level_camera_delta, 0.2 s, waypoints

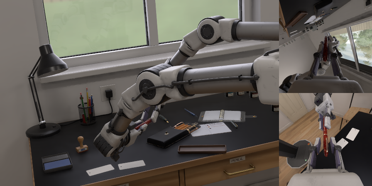R -11 515 1412, -33 48 -82, -88 17 45, 30. L -44 518 1346, 47 12 87, -75 -46 47, 13. Camera 691, -3 28 96, 100 9 0

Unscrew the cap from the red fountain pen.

R500500499498501500500 L500500500500500500488
